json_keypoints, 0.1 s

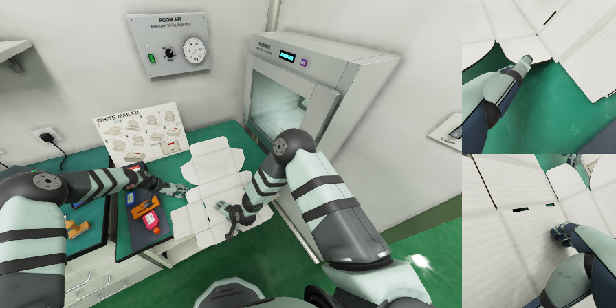R 409 -41 791, -2 -3 -100, 83 56 -3, 81, tips 13 -32 89, 17 110 90, 3 111 90, -11 111 87. L 535 209 814, -8 20 -98, -38 90 21, 25, tips 47 -87 63, 23 -122 80, 3 -129 86, -14 -121 82. Base. Camera 131 -13 1492, 69 -12 -71, -17 -99 0
{"right": {"points": [411.8, -37.8, 911.4, 367.7, -69.1, 793.0, 451.0, -12.8, 789.8], "thumb": [13.0, -31.6, 88.8], "index": [17.2, 109.7, 89.8], "middle": [3.2, 111.3, 90.5], "ring": [-10.7, 111.3, 87.4]}, "left": {"points": [544.3, 185.9, 931.7, 526.3, 229.9, 819.2, 543.5, 189.0, 809.6], "thumb": [46.6, -87.1, 62.7], "index": [22.8, -121.5, 80.4], "middle": [3.5, -128.7, 85.7], "ring": [-14.4, -121.3, 81.9]}, "base": [0.0, 0.0, 0.000]}

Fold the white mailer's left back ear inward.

{"right": {"points": [414.4, -37.1, 899.3, 363.5, -72.6, 784.9, 445.9, -15.8, 774.8], "thumb": [13.6, -31.4, 88.3], "index": [17.4, 109.8, 89.9], "middle": [5.2, 93.3, 99.5], "ring": [-10.6, 111.4, 87.5]}, "left": {"points": [527.2, 176.1, 932.8, 506.4, 224.3, 822.5, 523.9, 183.6, 810.9], "thumb": [47.5, -87.3, 62.7], "index": [22.8, -120.5, 81.4], "middle": [3.4, -128.9, 85.6], "ring": [-14.3, -121.5, 81.8]}, "base": [-0.1, -0.1, 0.000]}
